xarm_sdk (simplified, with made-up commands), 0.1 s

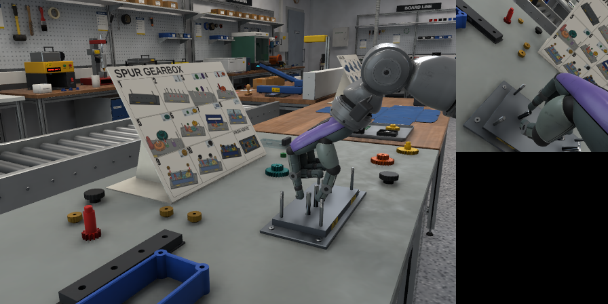R 552 337 906, -6 0 -100, 93 36 -6, 5, tips 15 30 122, 15 66 123, 6 35 83, -8 31 74, -18 31 65. Base. Camera 161 812 1137, 77 -59 -25, -61 -79 -2
arm.set_servo_cartesian([552.5, 337.3, 905.6, -176.8, -1.4, 111.2])
arm.set_gripper_position(47)
arm.move_thumb(15.3, 30.4, 122.0)
arm.move_index(15.2, 65.9, 122.6)
arm.move_middle(6.1, 35.1, 83.2)
arm.move_ring(-8.2, 30.6, 73.9)
arm.move_little(-17.7, 31.0, 65.4)
base.move(0.0, 0.0, 0.0)

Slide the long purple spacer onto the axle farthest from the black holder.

arm.set_servo_cartesian([553.1, 337.3, 911.7, -176.8, -1.4, 111.2])
arm.set_gripper_position(49)
arm.move_thumb(15.4, 30.5, 122.5)
arm.move_index(15.4, 64.7, 122.7)
arm.move_middle(6.1, 36.1, 86.2)
arm.move_ring(-8.2, 30.8, 77.3)
arm.move_little(-17.6, 32.0, 70.1)
base.move(-0.3, 0.0, 0.0)
